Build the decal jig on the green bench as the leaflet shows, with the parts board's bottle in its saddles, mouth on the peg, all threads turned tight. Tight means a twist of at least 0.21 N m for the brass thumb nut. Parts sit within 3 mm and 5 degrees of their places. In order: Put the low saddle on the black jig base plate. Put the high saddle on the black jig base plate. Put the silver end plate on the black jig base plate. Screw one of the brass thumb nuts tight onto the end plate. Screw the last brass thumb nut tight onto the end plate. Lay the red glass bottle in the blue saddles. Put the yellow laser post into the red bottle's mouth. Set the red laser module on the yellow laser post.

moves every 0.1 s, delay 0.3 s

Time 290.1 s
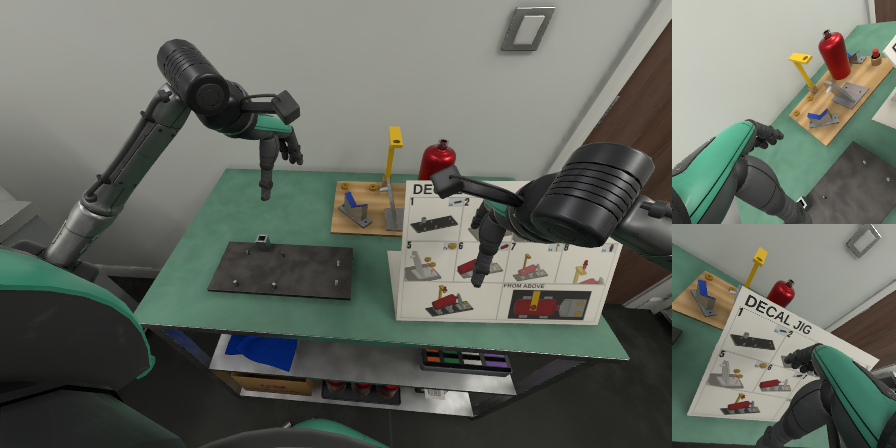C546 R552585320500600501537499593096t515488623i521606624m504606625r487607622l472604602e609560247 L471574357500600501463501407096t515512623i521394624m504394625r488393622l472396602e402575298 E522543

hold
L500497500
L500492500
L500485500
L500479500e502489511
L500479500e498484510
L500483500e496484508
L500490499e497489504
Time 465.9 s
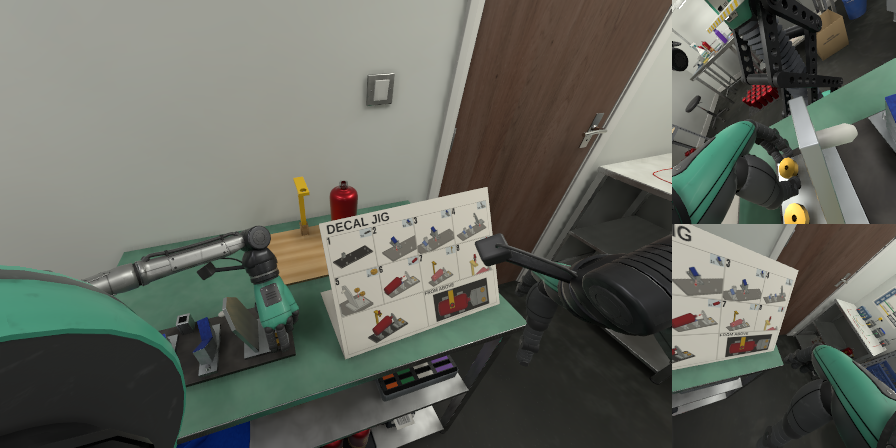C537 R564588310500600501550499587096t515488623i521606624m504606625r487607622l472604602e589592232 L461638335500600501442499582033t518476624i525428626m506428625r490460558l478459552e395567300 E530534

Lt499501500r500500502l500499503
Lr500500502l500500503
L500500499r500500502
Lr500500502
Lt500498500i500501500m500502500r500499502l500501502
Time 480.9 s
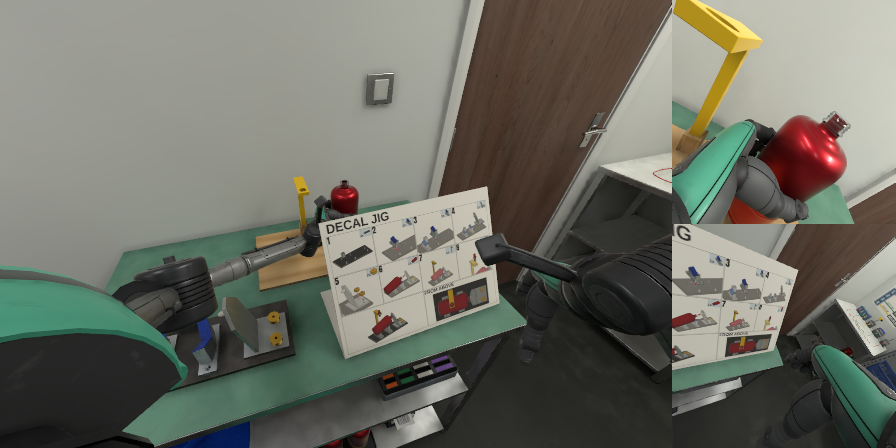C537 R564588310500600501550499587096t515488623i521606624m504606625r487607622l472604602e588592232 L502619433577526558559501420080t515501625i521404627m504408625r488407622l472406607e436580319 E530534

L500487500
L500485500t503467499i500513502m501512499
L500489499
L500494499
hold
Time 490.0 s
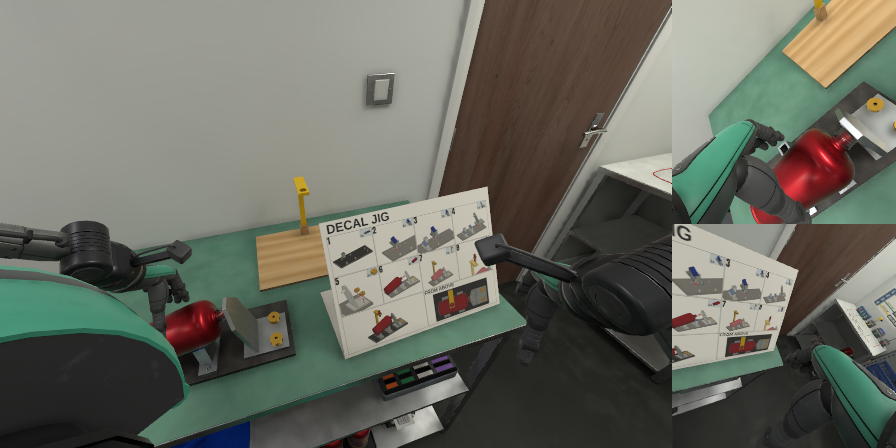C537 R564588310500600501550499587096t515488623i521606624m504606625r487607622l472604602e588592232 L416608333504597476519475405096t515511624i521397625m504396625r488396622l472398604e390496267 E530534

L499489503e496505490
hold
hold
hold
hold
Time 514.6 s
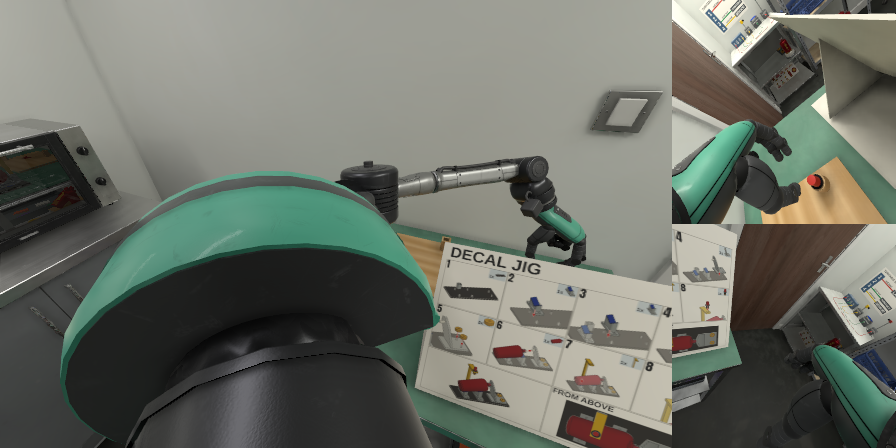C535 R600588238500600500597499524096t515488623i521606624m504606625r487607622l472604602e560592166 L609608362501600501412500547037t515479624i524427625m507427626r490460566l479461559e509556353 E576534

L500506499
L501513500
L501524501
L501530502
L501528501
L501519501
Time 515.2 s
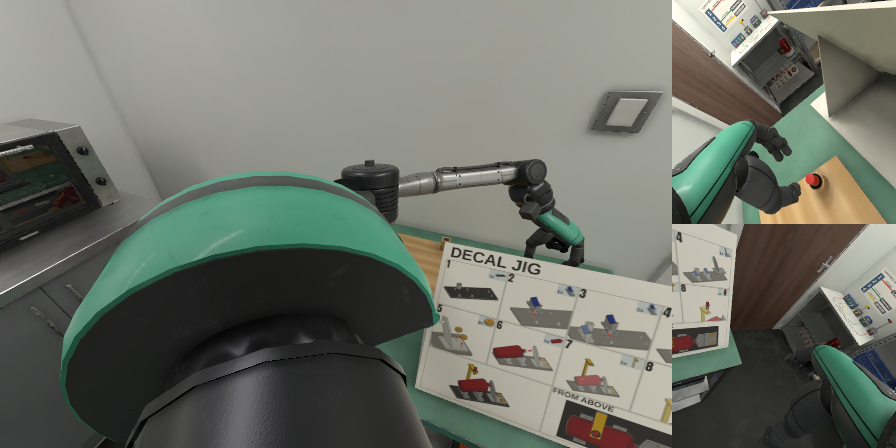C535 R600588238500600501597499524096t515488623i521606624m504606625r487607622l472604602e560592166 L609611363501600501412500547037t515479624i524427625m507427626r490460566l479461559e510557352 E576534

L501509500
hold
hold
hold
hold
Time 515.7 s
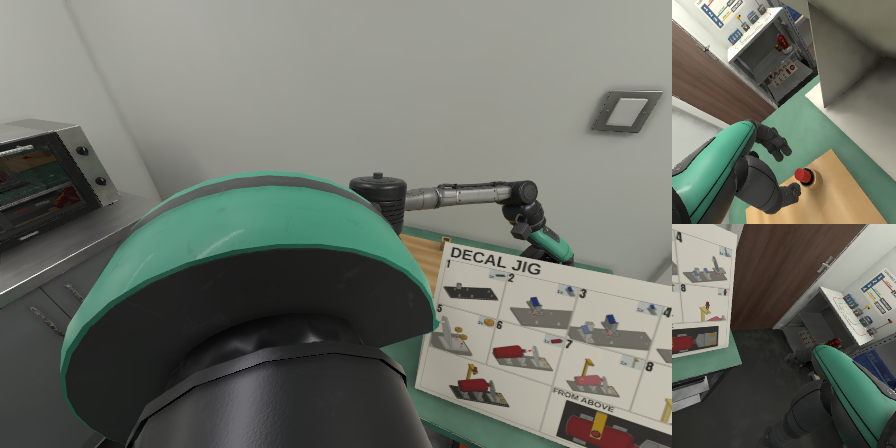C535 R600588238500600500597499524096t515488623i521606624m504606625r487607622l472604602e560592166 L610621363501600501412500547037t515479624i524427625m507427626r490460566l479461559e512560350 E576534

hold
L499500501
hold
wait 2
L500506500t500495500i500505500m500506500
L500512500
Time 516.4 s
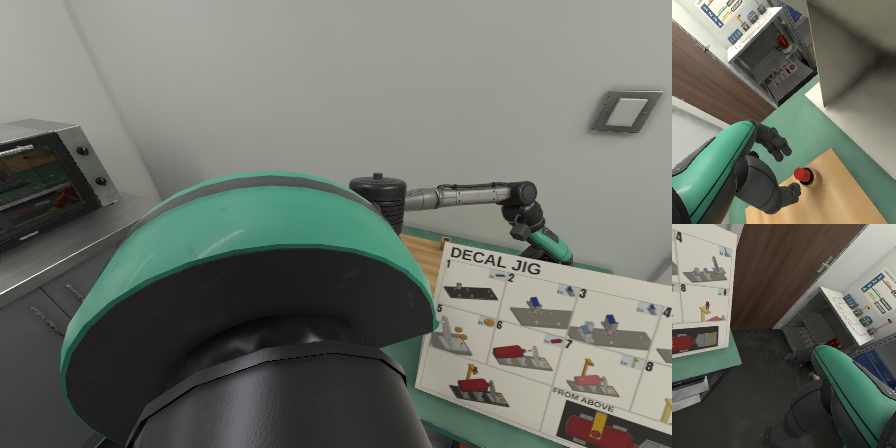C535 R600588238500600500597499524096t515488623i521606624m504606625r487607622l472604602e560592166 L610621363501600501412500547037t515479624i524427625m507427626r490460566l479461559e512560350 E576534

L500518500i500506500m500506500
L500519499t500496500i500506500m500506500
L500517499i500506500m500506500
L500511500t500496500i500506500m500506500
L500506500t500496500i500506500m500506500
Lt500496500i500506500m500506500
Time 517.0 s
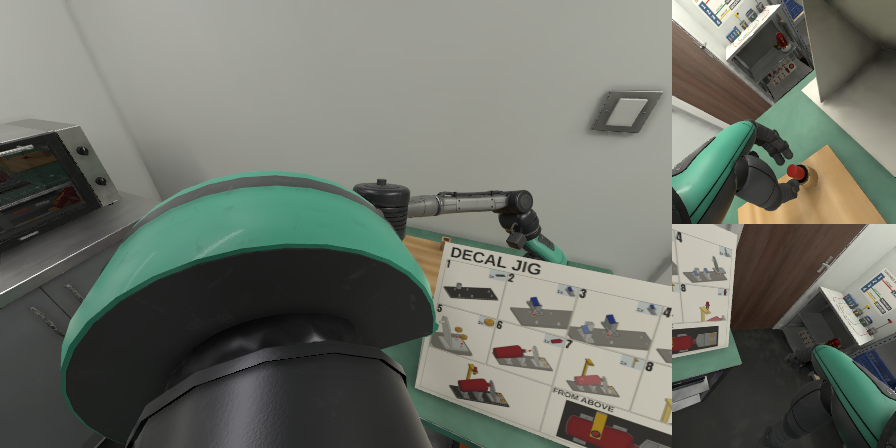C535 R600588238500600500597499524096t515488623i521606624m504606625r487607622l472604602e560592166 L610629363500600501412500547023t515473624i524436626m507436626r490460566l479461559e513564348 E576534

L500501500t499496500i500506500m500506500
L499501500t500498499i500502499m500502499
L499501500t500492498i499504498m499503498r500500499l500500499
L499500500t501486496i498506498m499505497r500500497l501500497
L500500500t502485496i498507498m499506497
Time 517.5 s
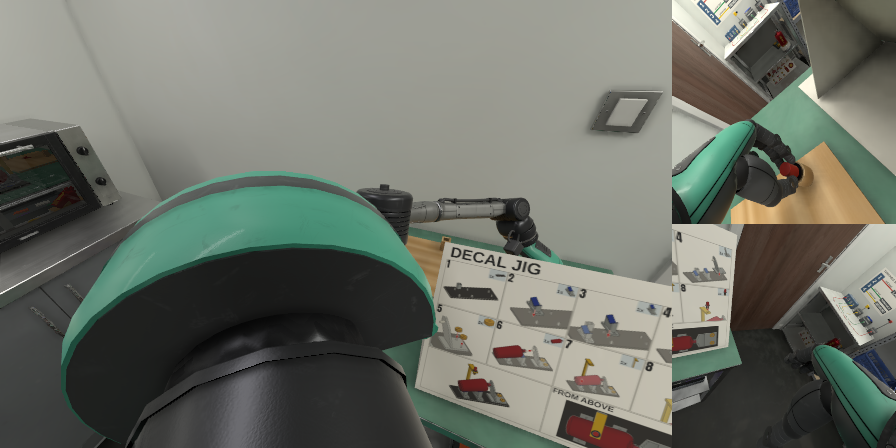C535 R600588238500600501597499524096t515488623i521606624m504606625r487607622l472604602e560592166 L610631363501600501412500547012t515470625i524443626m507444626r490460566l479461559e514565348 E576534

Lt502485496i498509497m500507497r500500497l501499497
L500496500r500500497
L500491500l500500498
L500483500r500500497l500500498
L500477500
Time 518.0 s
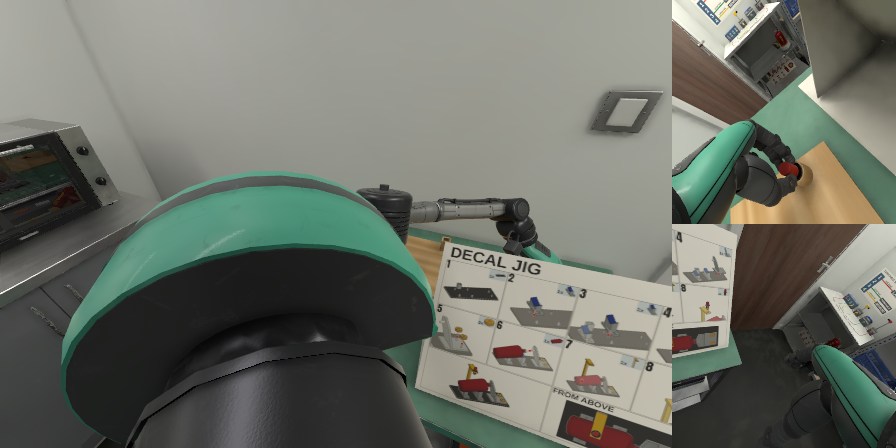C535 R600588238500600500597499524096t515488623i521606624m504606625r487607622l472604602e560592166 L610631363501600501412500547010t515468624i524443626m506445625r490460562l479460556e514564348 E576534

L500477500r500499497l500499498e496488506
L500482500
L500490500
Lr500499498l500499499
hold
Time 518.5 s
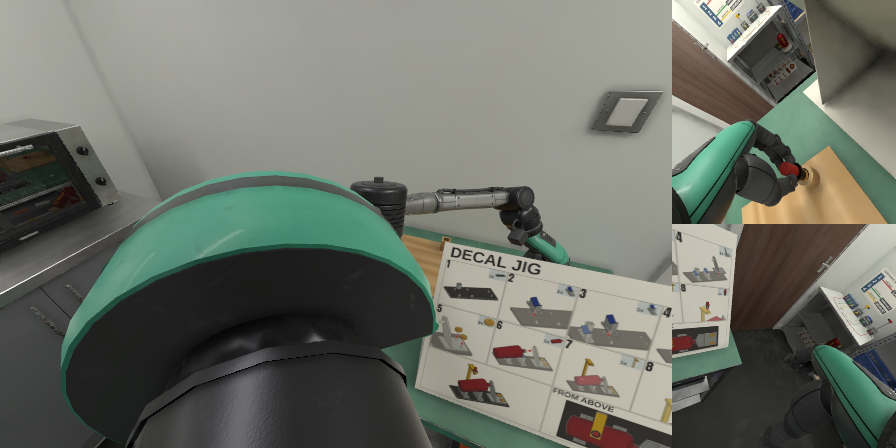C535 R600588238500600500597499524096t515488623i521606624m504606625r487607622l472604602e560592166 L610623363501600501412500547010t515468624i524443626m506445625r490459558l479460553e512560351 E576534

hold
L494495501500501500500r499499499l500499499
L486489502500503500500
L474481505500505500500
L464476506500507500500
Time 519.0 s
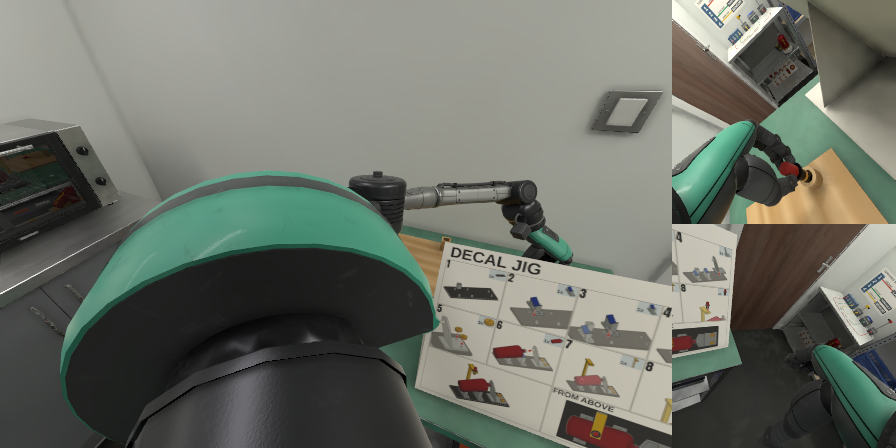C535 R600588238500600500597500524096t515488623i521606624m504606625r487607622l472604602e560592166 L609620363501600501412500547010t515468624i524443626m506445625r490458556l478458551e511560351 E576534

L457474507500508500500
L455475506499508500500
L453477506499508501500
L452479506499508501500
L450480506499508501500
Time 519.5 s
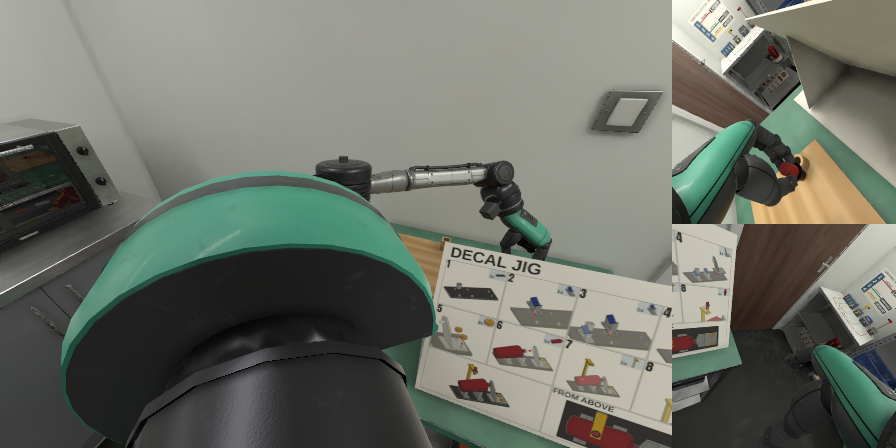C535 R600588238500600501597500524096t515488623i521606624m504606625r487607622l472604602e560592166 L592609366501600502418500557010t515468624i524443626m506445625r489457556l478458551e494553357 E576534

L449480505499507501500
L449481505499507501500
L449482505499507501500
L449482505499507501500
L449482504499506501500e466475489
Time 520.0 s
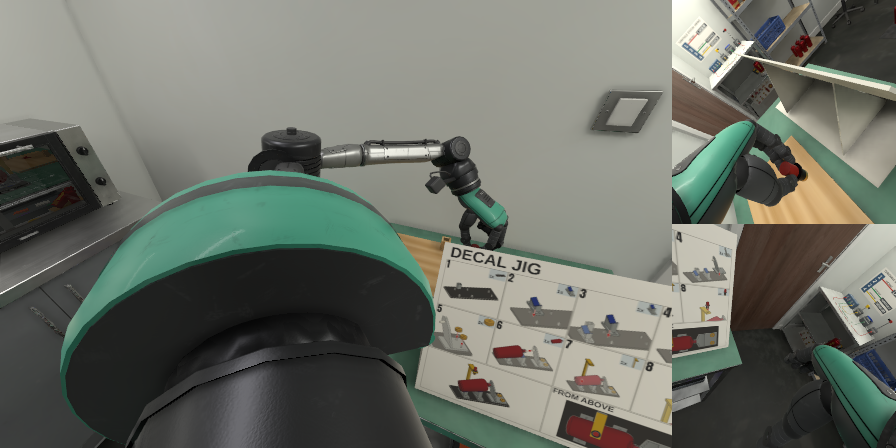C535 R600588238500600501597500524096t515488623i521606624m504606625r487607622l472604602e560592166 L566599369501600501426500567010t515468624i524443626m506445625r489457556l478458551e474540358 E576534

L450482504499506501500e468478487
L451483504499506501500
L451484504499506501500
L451483504499506501500
L450482504500506500500
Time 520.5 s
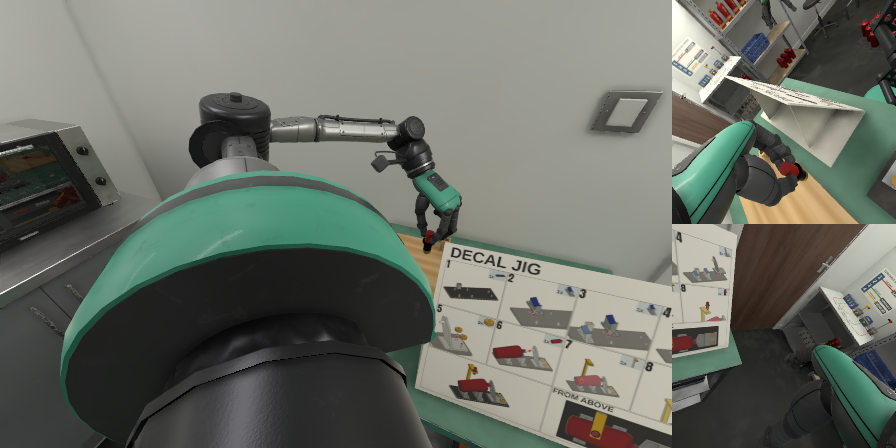C535 R600588238500600500597500524096t515488623i521606624m504606625r487607622l472604602e560592166 L541591371500600501434499575010t515468624i524443626m506445625r489457556l478458551e457526352 E576534

L450482505500506500500
L450483504499506500500
L450484504499506501500
L450484504499506501500
L450484505500506500500
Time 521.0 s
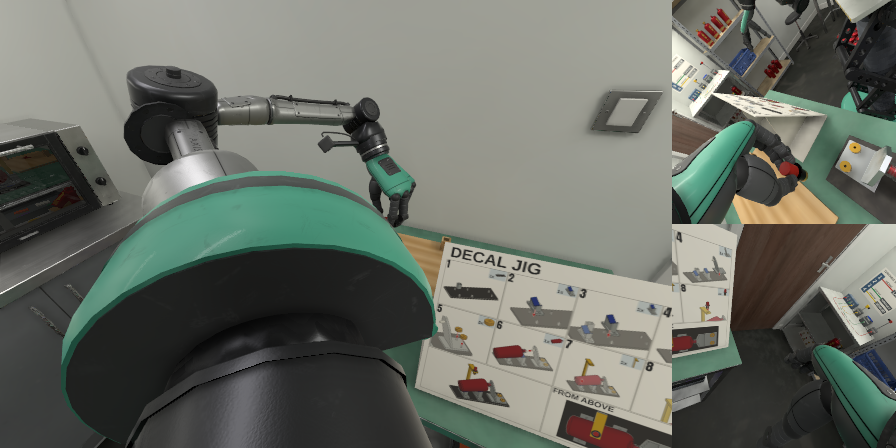C535 R600588238500600501597500524096t515488623i521606624m504606625r487607622l472604602e560592166 L516582373500600501442499582010t515468624i524443626m506445625r489457556l478458551e443519343 E576534

L449486504500506500500
L449487504500507500500e486493483
L449489503499507500500e488493484
L449492503499508500500
L451499502499509500500i498510496m499505497
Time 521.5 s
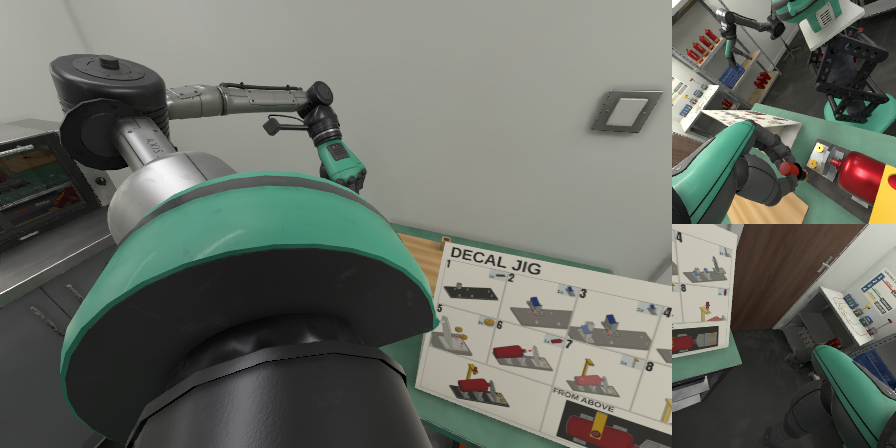C535 R600588238500600501597500524096t515488623i521606624m504606625r487607622l472604602e560592166 L491575375501600501451499587010t515468624i524443626m506445625r489457556l478458551e434515333 E576534

L456504501500510501500
L467507500500508501500
L479507499500506501500
L490505500
hold
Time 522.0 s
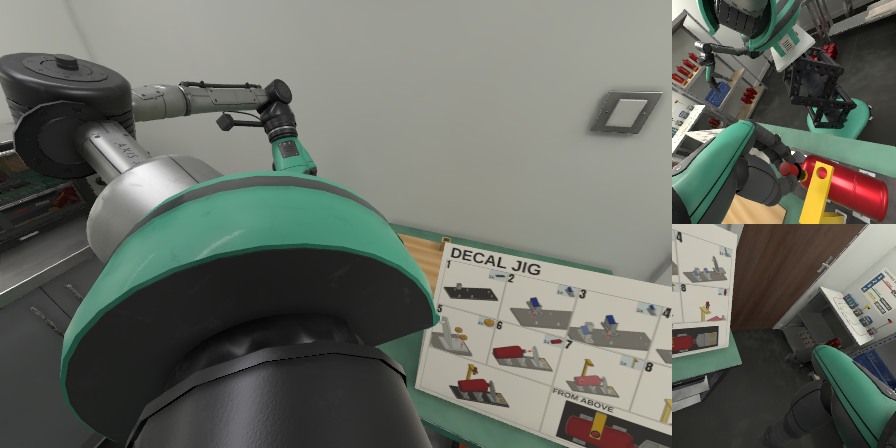C535 R600588238500600500597499524096t515488623i521606624m504606625r487607622l472604602e560592166 L468575376501600500465500594010t515468624i524443626m506445625r489457556l478458551e429515327 E576534

L500500500
hold
Lm500505499
L499502498
L499506497500500501500
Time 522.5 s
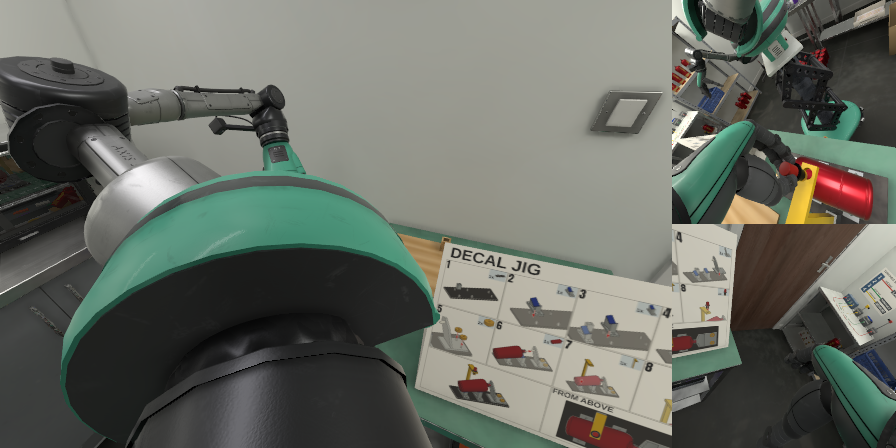C535 R600588238500600500597499524096t515488623i521606624m504606625r487607622l472604602e560592166 L466576376501600500467500594010t515468624i524443626m506445625r489457556l478458551e428516327 E576534

L499509497501500502500
L500510498
L500508498
L500506499
hold
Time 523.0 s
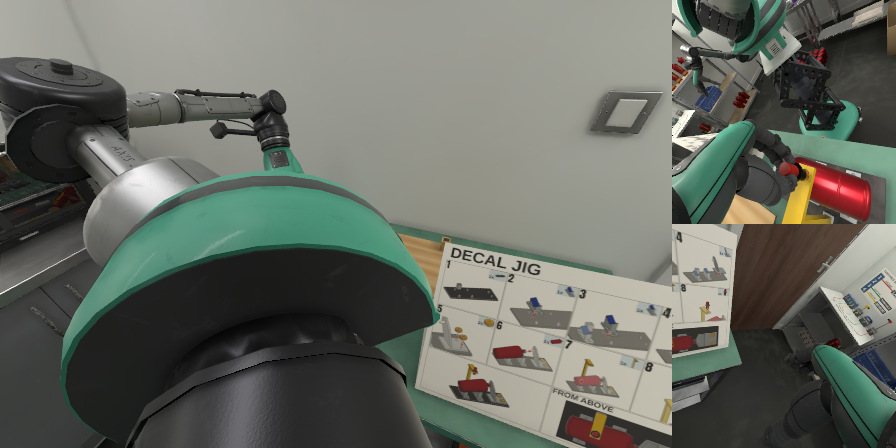C535 R600588238500600500597499524096t515488623i521606624m504606625r487607622l472604602e560592166 L465580375499600501467499594010t515468624i524443626m506445626r489457556l478458551e428516326 E576534

hold
hold
L500507503499500500500
L501511505498500501500
L501514506
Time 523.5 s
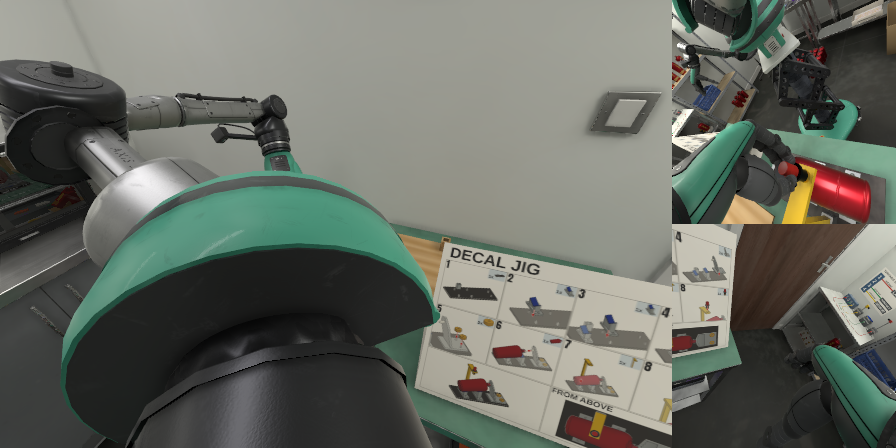C535 R600589238500600501597499524096t515488623i521606624m504606625r487607622l472604602e560592166 L466581375499600501467498594009t514468624i524443626m506445626r489457556l478458551e428516326 E576534

L500516505e505502507
L497517505i498509497m500509495
L495517504
L493516504
L492516503
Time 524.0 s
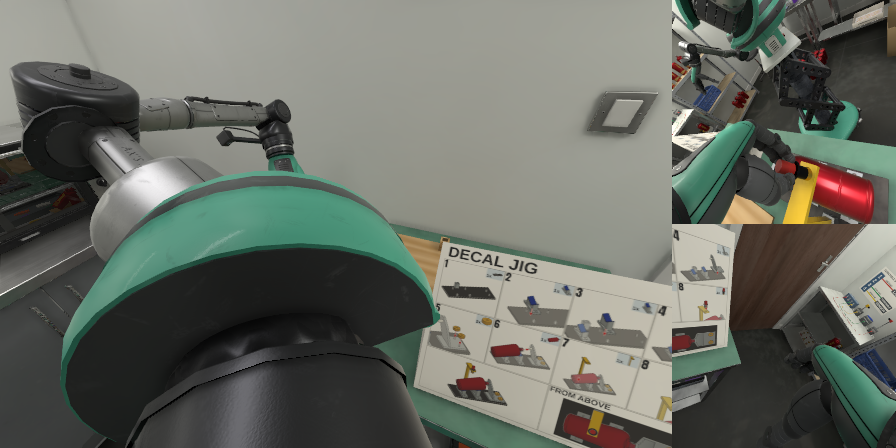C535 R599589238500600501597500524096t515488623i521606624m504606625r487607622l472604602e559592167 L467583376498600500467500594008t512463623i524441626m505441628r489457556l478458551e429517330 E576534

hold
hold
hold
hold
L493510505
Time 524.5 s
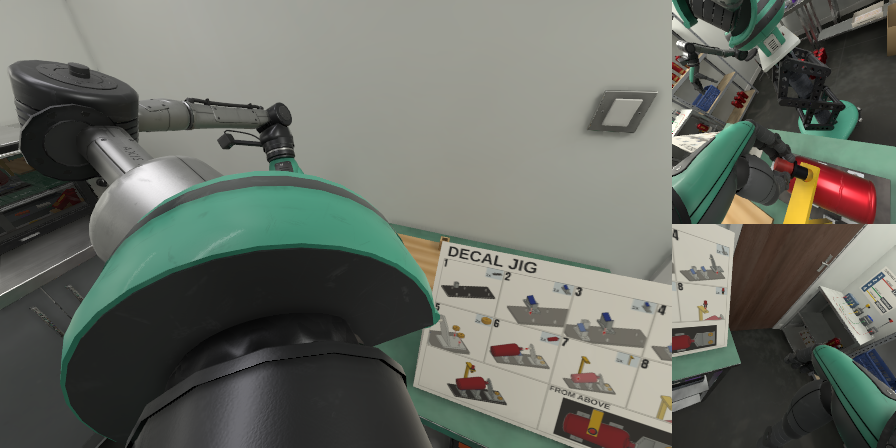C535 R599589238500600501597500524096t515488623i521606624m504606625r487607622l472604602e559592167 L467584375498600500468499595007t508461621i524440626m505438629r489457556l478458551e428517330 E576534

L494506504
L495501503
L498497501500500500500
L500495500
L501494499t506491497m500511495
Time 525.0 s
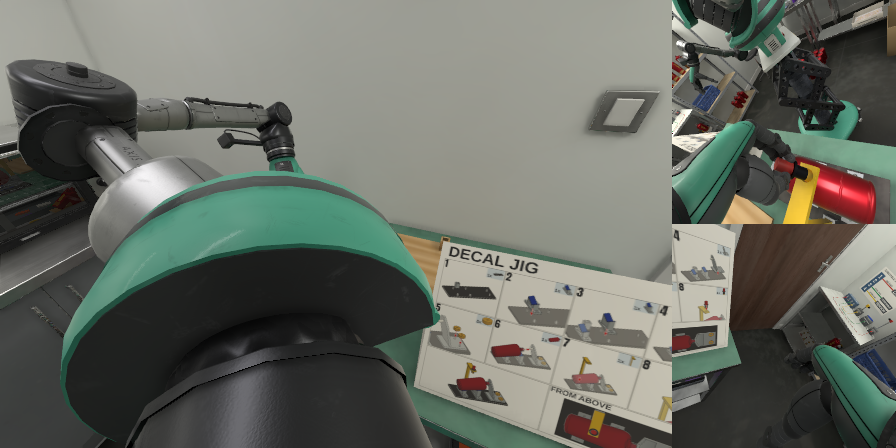C535 R600588238500600501597500524096t515488623i521606624m504606625r487607622l472604602e560592167 L467583375498600500467499595007t509462622i524441626m506439628r489457556l478458551e428516329 E576534

L501495498t504489497i498509497m500508496
Lt501487496m500506497
hold
hold
L499500501500500498500
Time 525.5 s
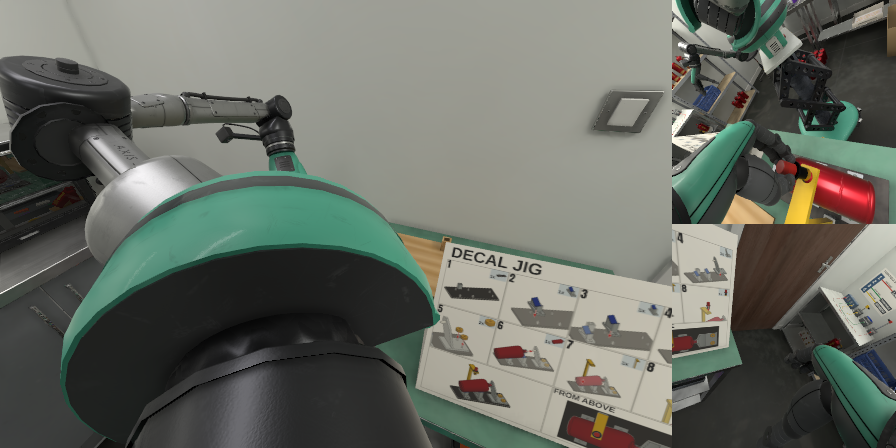C535 R600588238500600501597499524096t515488623i521606624m504606625r487607622l472604602e560592166 L468581374498600500468499595009t512466624i524442626m506443626r489457556l478458551e429516327 E576534

L498499501500500496500t501486495
L497498501499500495500
L496498501498500494500
L495499502498500493500t501488496i498508498m500506498
L495498502499500492500
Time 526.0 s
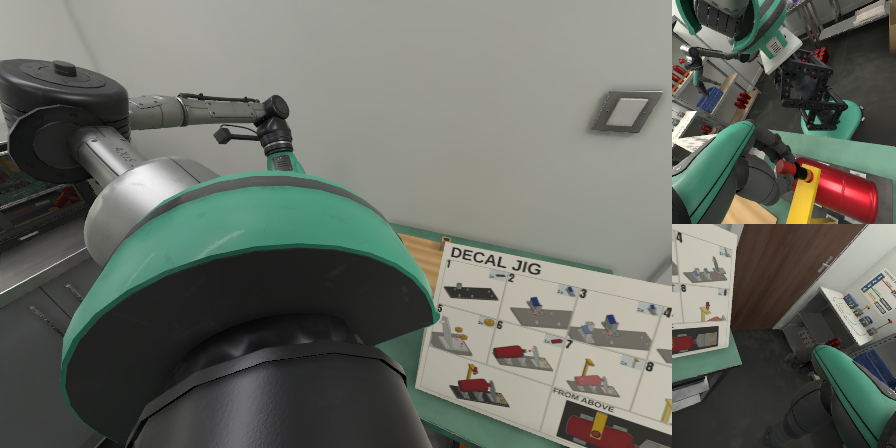C535 R600588238500600500597499524096t515488623i521606624m504606625r487607622l472604602e560592166 L467580374503600500468501595008t511465623i524442626m506442627r489457556l478458551e428517326 E576534

L496498502499500492500
L496498501499500493500
L496499501499500493500
L495498502499500493500
L495499502498500493500
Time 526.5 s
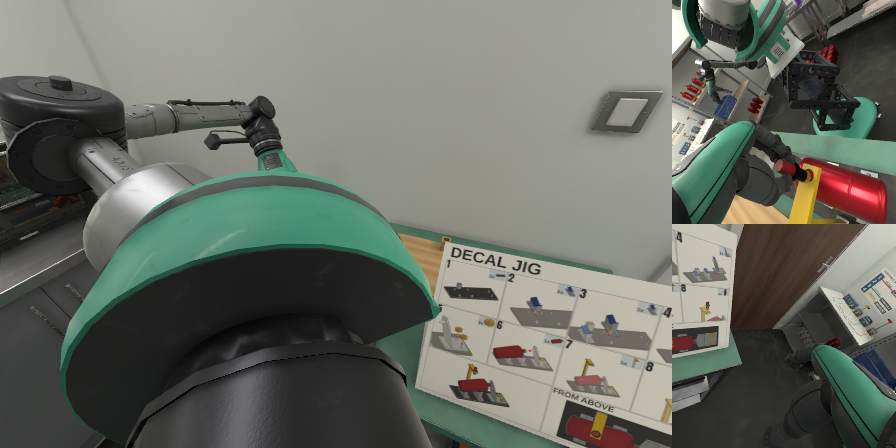C535 R600588238500600500597499524096t515488623i521606624m504606625r487607622l472604602e560592166 L466580375516599497468508594008t509465623i524442626m506441627r489457556l478458551e426520326 E576534

L496500501498500494500
L498503501499500496500
L499506501500500498500
L500506500
L500505499t503487496
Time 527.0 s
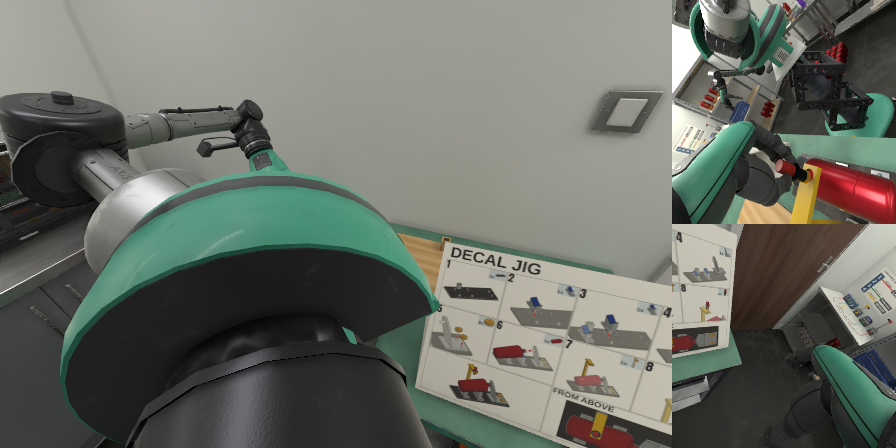C535 R600588238500600500597499524096t515488623i521606624m504606625r487607622l472604602e560592166 L464580375527596495469514594008t509465623i524442626m506441627r489457556l478458551e425523325 E576534

hold
Lt503489496
hold
hold
L501502502
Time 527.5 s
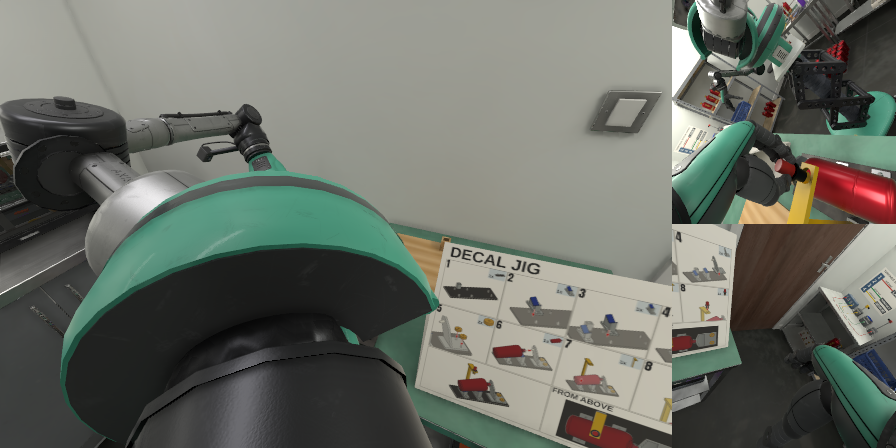C535 R600588238500600501597499524096t515488623i521606624m504606625r487607622l472604602e560592166 L464581376527596495469514594008t508464622i524442626m506440628r489457556l478458551e425524326 E576534

hold
L500502503
L499502503t504488496
L498502501
L498503499e500497499
L499503498
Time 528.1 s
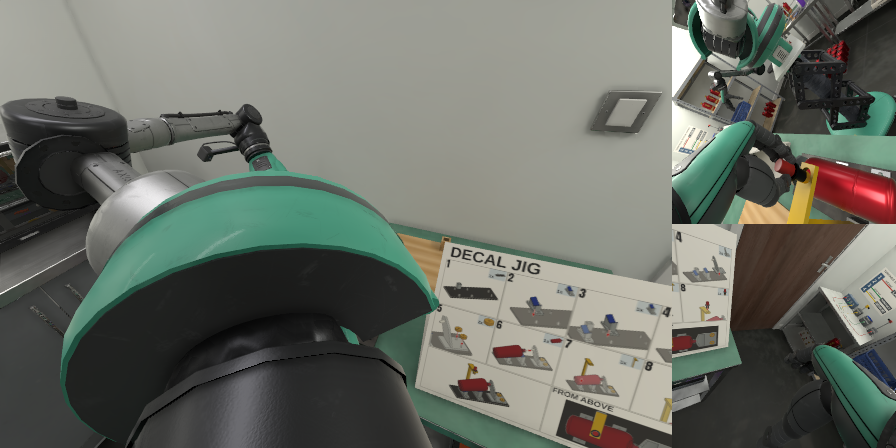C535 R600588238500600501597499524096t515488623i521606624m504606625r487607622l472604602e560592166 L464581376527596495470514594008t508464622i524442626m506440628r489457556l478458551e425524326 E576534

L501502498t504489497
L502502499
L503502500
L503503501
L502503502
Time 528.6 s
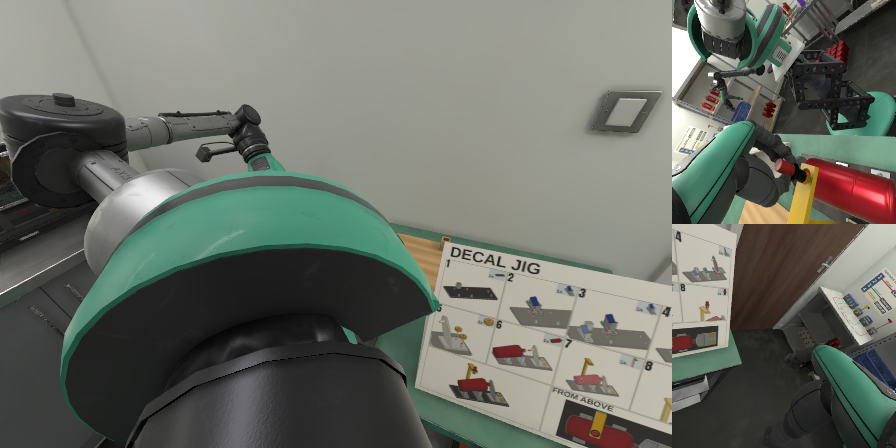C535 R600588238500600501597499524096t515488623i521606624m504606625r487607622l472604602e560592166 L463581375527596495470514594008t508464622i524443626m506440628r489457556l478458551e425523326 E576534

L500503503
L498503502
hold
hold
hold
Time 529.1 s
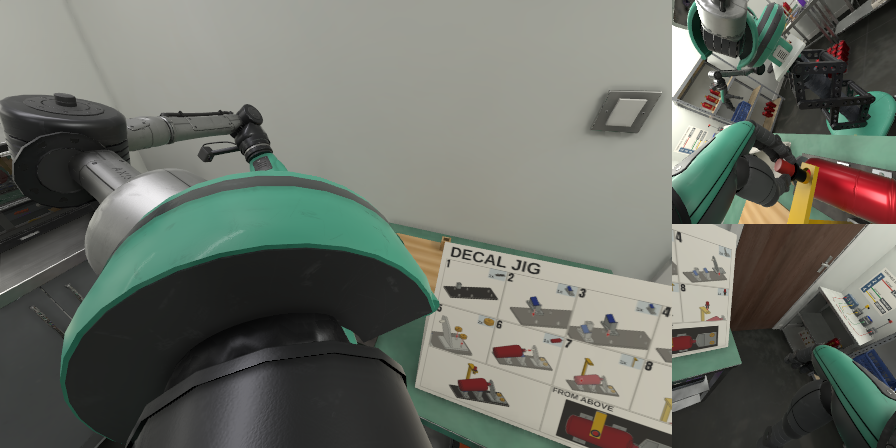C535 R600588238500600501597499524096t515488623i521606624m504606625r487607622l472604602e560592166 L464581376527596495470514594008t508464622i524442626m506440628r489457556l478458551e425523326 E576534

L502507503499500501500
L504511504499500502500
L504516505t508491498i498509496m500512494
L503520506
L502521506
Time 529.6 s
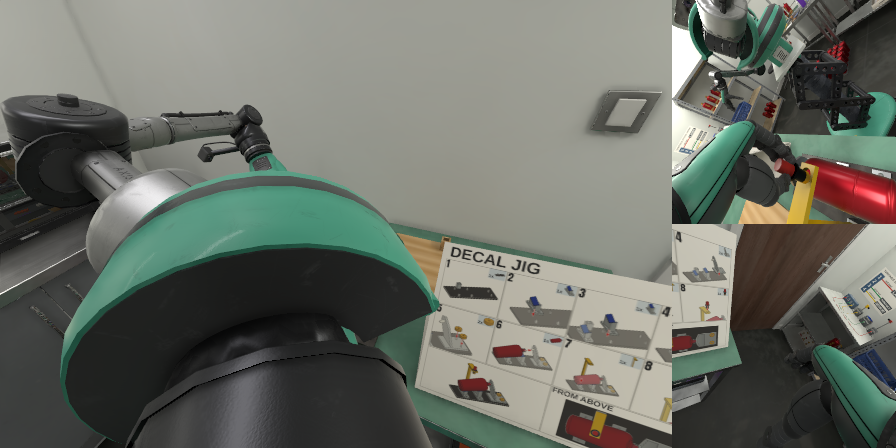C535 R600588238500600501597499524096t515488623i521606624m504606625r487607622l472604602e560592167 L464581376527596494470515594007t507463622i524442626m506440628r489457556l478458551e426524328 E576534

L501523506
L501524505
L501524504
L501524504
L500503507499500500500
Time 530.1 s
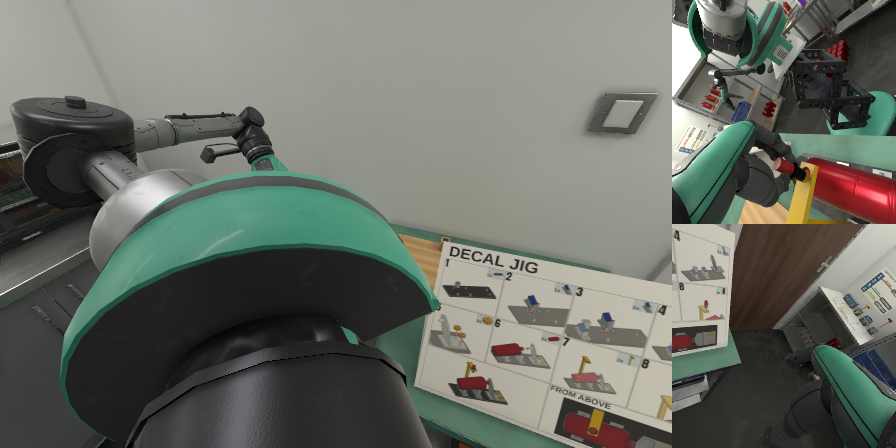C535 R600589238500600501597499524096t515488623i521606624m504606625r487607622l472604602e560592168 L464582377527596495469514594007t507462621i525441626m506439627r489457556l478458551e426524329 E576534

L500503507
hold
hold
hold
L501504502
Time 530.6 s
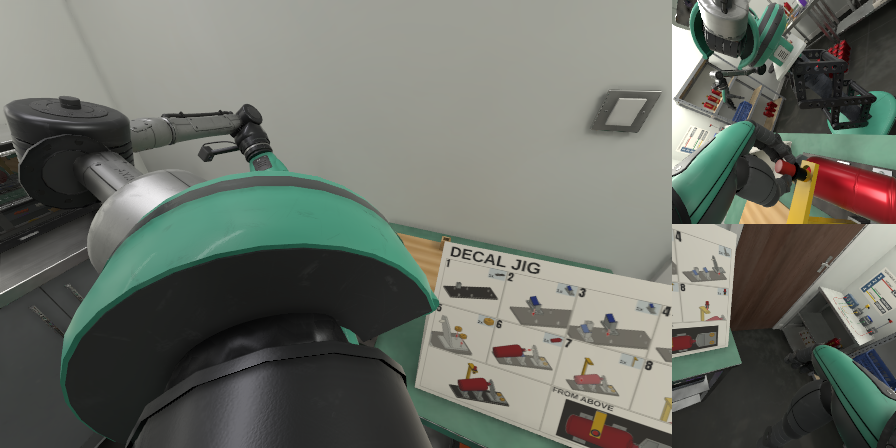C535 R600588238500600501597499524096t515488623i521606624m504606625r487607622l472604602e560592166 L464581376528596494469515594008t509465623i524443625m506442626r489457556l478458551e425524326 E576534

hold
L500503502
hold
L501503500
L502503500
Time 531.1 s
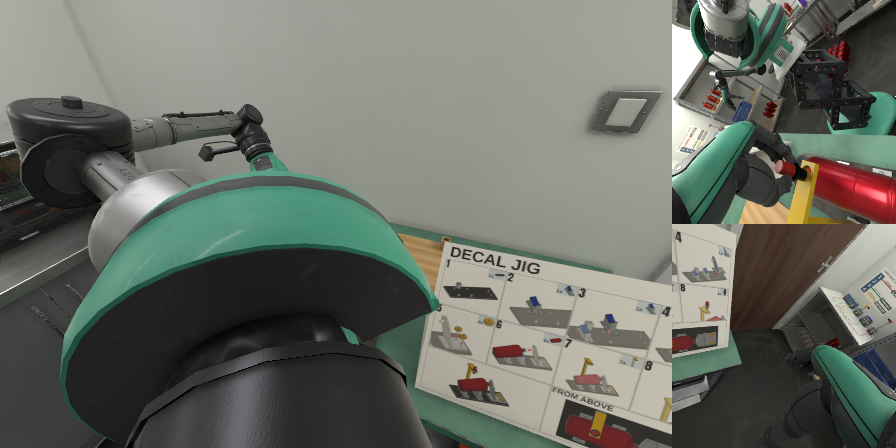C535 R600588238500600501597499524096t515488623i521606624m504606625r487607622l472604602e560592166 L464581376527596494469515594008t509465623i524443625m506442626r489457556l478458551e426524327 E576534

hold
hold
L500500501
L500498500
L500495500
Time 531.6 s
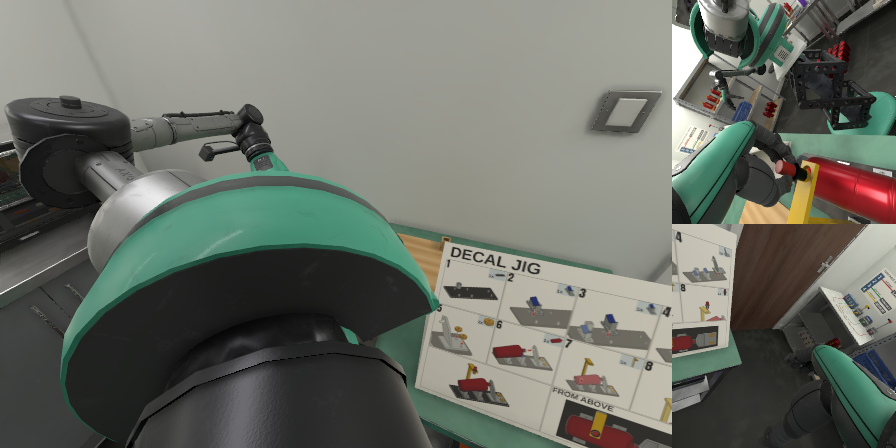C535 R600588238500600501597499524096t515488623i521606624m504606625r487607622l472604602e560592166 L465581376527596494469514594008t509465623i524443625m506442626r489457556l478458551e425524327 E576534

L500493500
Li498508498m499508497
hold
Lt504487496
hold
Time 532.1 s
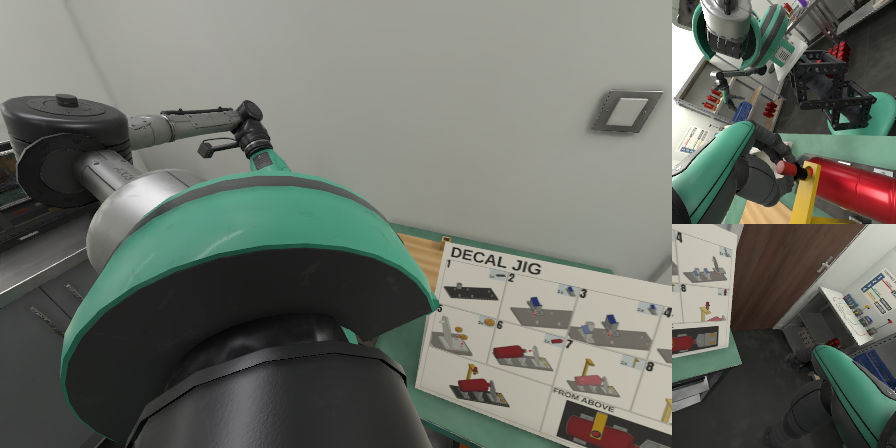C535 R600588238500600500597499524096t515488623i521606624m504606625r487607622l472604602e560592166 L464579376527596494469514594009t511466623i524443626m506443626r489457556l478458551e425523326 E576534

L500500499
L500500497t502487496m500506496
L500499495
L500499496
hold
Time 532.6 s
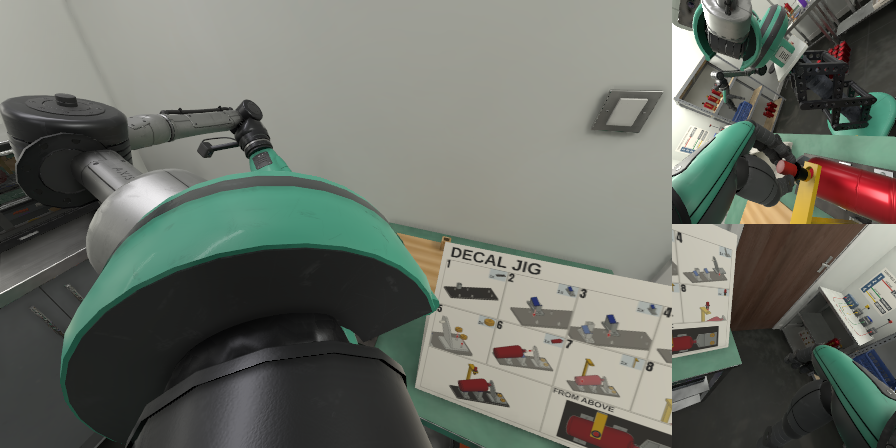C535 R600588238500600500597499524096t515488623i521606624m504606625r487607622l472604602e560592166 L464579376527596494469514594009t511466623i524442626m506444626r489457556l478458551e425523326 E576534

hold
L501500500
hold
L502500500499500504500
L502500501499500507500t502487496m500506497
L502500501499500506500
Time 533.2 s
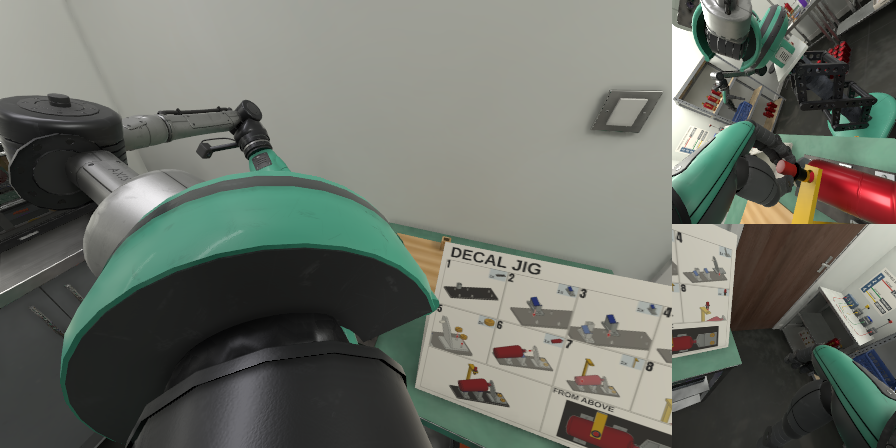C535 R600588238500600500597499524096t515488623i521606624m504606625r487607622l472604602e560592166 L465579375527596494469514594009t510466623i524442626m506443626r489457556l478458551e425523325 E576534

L501501500
L500502499
L500504499
L500504500
L500504500
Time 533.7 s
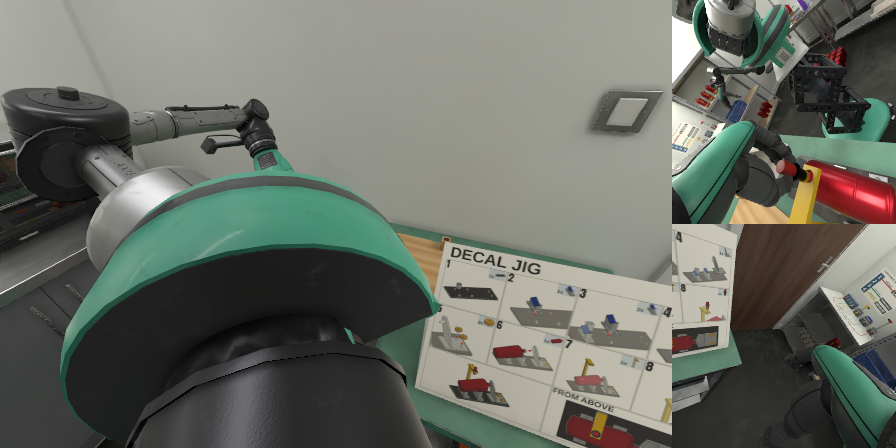C535 R600588238500600500597499524096t515488623i521606624m504606625r487607622l472604602e560592166 L465580375520598493468513594008t509466623i524443626m506443626r489457556l478458551e426522326 E576534

L500504500
L500504500
L500503500t502488497m500506498
hold
hold
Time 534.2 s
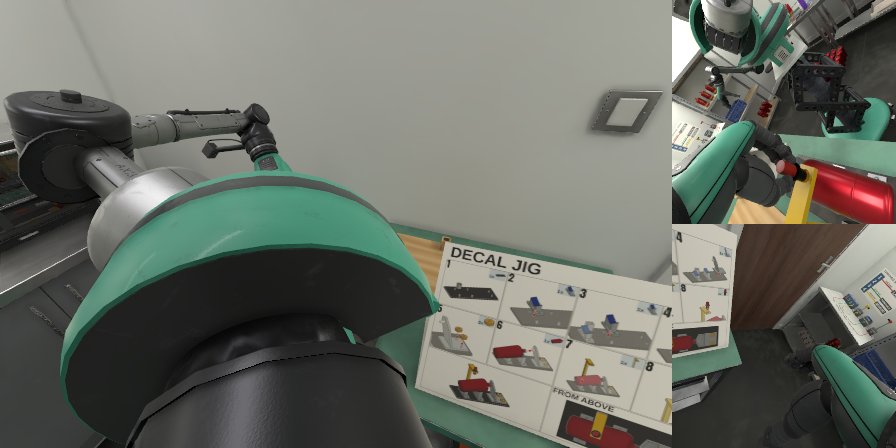C535 R600588238500600500597499524096t515488623i521606624m504606625r487607622l472604602e560592166 L465582375521598493468514594008t509466623i524443626m506443626r489457556l478458551e426523327 E576534

hold
L500504503498500500500
L500508505495500500500
L501511505
L501511504498500500500e505502507
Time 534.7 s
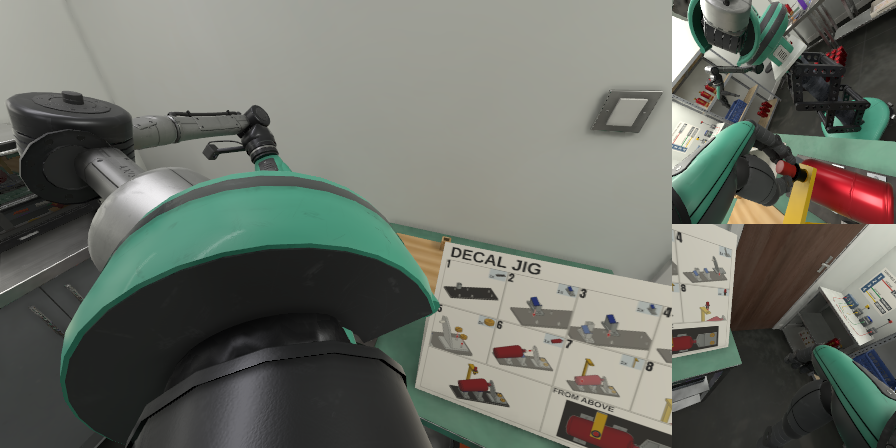C535 R600588238500600501597499524096t515488623i521606624m504606625r487607622l472604602e560592166 L465583375521598492468514594008t508466623i524443626m506442627r489457556l478458551e426523328 E576534

L500508501e503500504
L500504499
L499503498
R500500500 L499502498
hold
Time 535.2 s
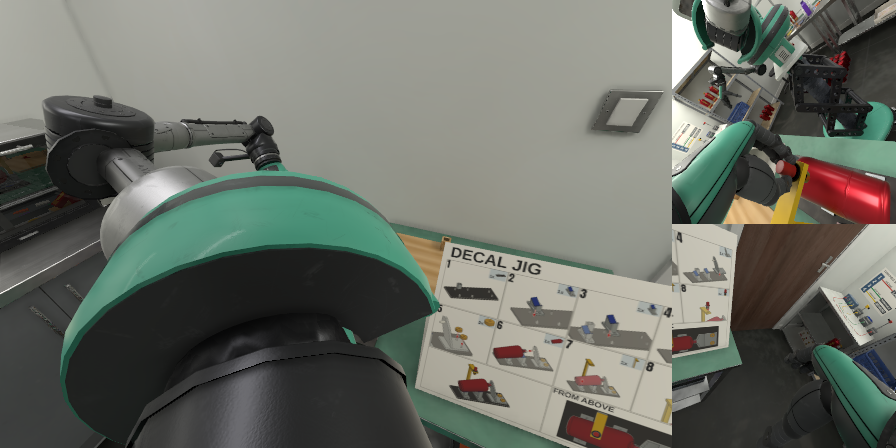C535 R600588238500600500597500524096t515488623i521606624m504606625r487607622l472604602e560592166 L465587376521597488468518593008t508466623i524443626m506442627r489457556l478458551e429525331 E576534

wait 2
Lt502494498i499504498m500504498
Lt500501500i500501500m500501500
Li500499500m500499500
Lt500501500i500498500m500498500
Lt500502500i500498500m500497500
L500500500t500503500i500497500m500497500
Lt503509500i499490499m500490499r500500503l501502503
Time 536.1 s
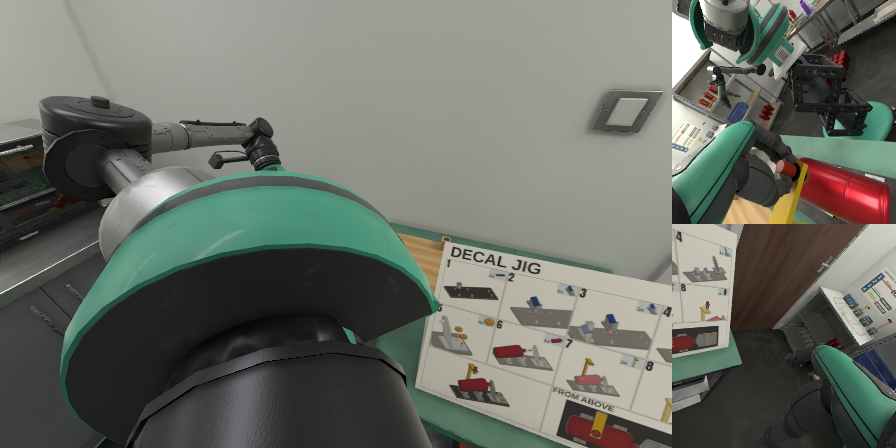C535 R600588238500600501597499524096t515488623i521606624m504606625r487607622l472604602e560592166 L465588376521597488468518593012t508467623i525441626m506440627r489457556l478458551e428525331 E576534

Lt505509501i499487499r500501503l500501503
Lt505507501i499492499m500494499r500502507l500501503
Lt505505501i500498500r500501504l501503504
Lt505504501i500502500l501502504
L500500500t505504501r500500502l501501503
L500496500
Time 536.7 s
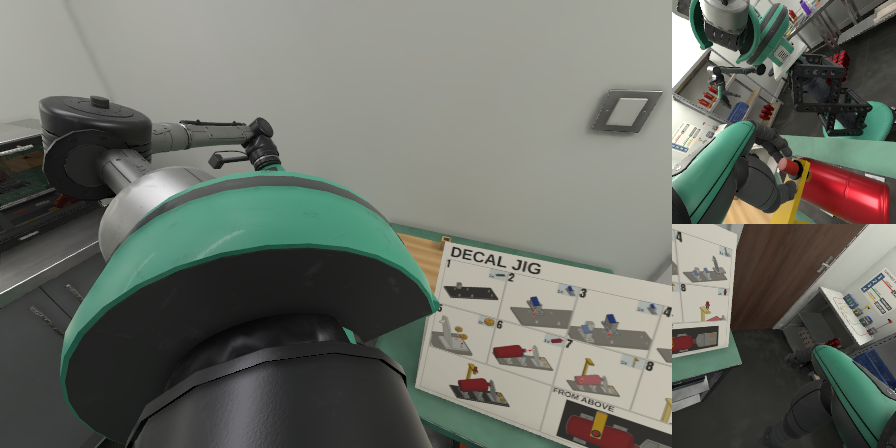C535 R600588238500600501597499524096t515488623i521606624m504606625r487607622l472604602e560592166 L465588376521597488468518593031t512475624i524429625m506430626r490459561l478459554e428525331 E576534

L500489500r500500502l501500502
L500479500t499499500r500500502
L500469500t498497500
L500463500
L500461500t499498500
